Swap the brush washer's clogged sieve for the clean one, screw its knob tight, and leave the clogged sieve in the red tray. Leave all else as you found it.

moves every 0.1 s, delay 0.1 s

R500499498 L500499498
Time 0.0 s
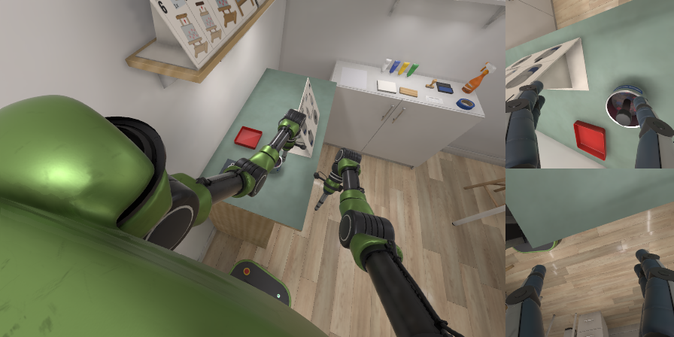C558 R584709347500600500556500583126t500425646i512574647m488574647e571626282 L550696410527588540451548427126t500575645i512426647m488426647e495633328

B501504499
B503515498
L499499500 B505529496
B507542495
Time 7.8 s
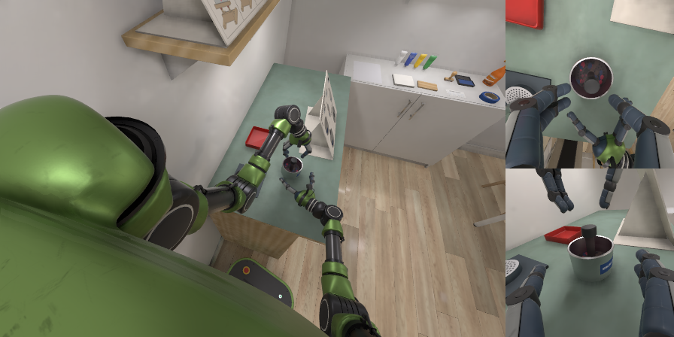C558 R553697365486521597599500514126t500425646i512574647m488574647e557656235 L549677386500600500598500479055t500536646i512465647m488465647e487643319

hold
hold
hold
L500500499
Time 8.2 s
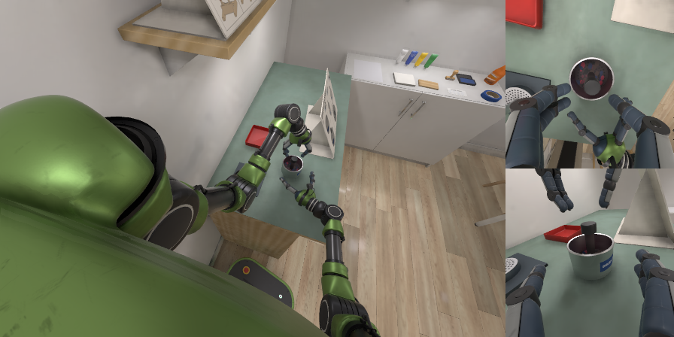C558 R553696365486521597599500514126t500425646i512574647m488574647e557656234 L549676386500600500598500479055t500536646i512465647m488465647e487643319

hold
R499501507500501500500t500508500i500492500m500492500
R498505521t500507502i500498501m500498501
R497508534t500510503i500492502m500492502
R495509540t500503499i500497499m500497499
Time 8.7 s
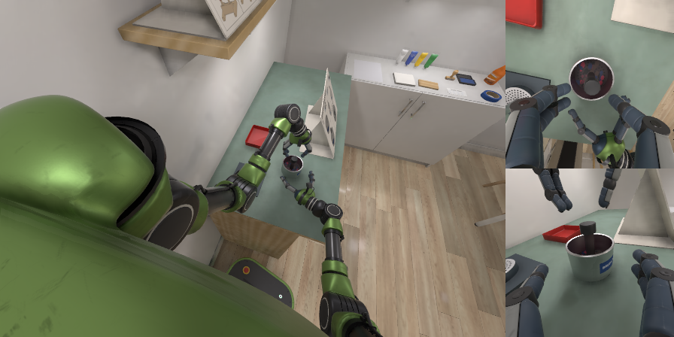C557 R553697367487521597599500514121t500431646i512569647m488569647e557655237 L549676386500600500598500479055t500536646i512465647m488465647e487643319

R495508538t500501498i500498499m500498499
R495506531i500499499m500499499
R496503522t500502499i500497499m500497499
R497502513t500509502i500493501m500493501
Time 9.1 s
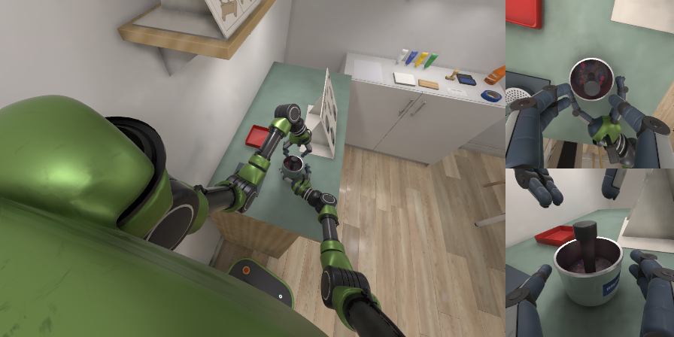C558 R551700380487521597599500514115t500434646i512566647m488566647e560649253 L549676386500600500598500479055t500536646i512465647m488465647e487643318

R499500506t500502500i500498500m500498500
Rt500506501i500497501m500497501
R500499500t500497499i500501499m500501499
hold
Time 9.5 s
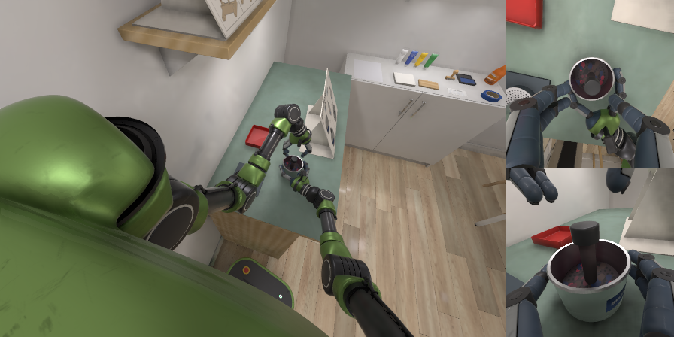C558 R551701384487521597599500514106t500439646i512562647m488562647e560646259 L549676386500600500598500479055t500536646i512465647m488465647e487643319

hold
hold
Rt500508500i500492500m500492500 L499507500
Rt500511500i500488500m500488500 L498515500500500501500
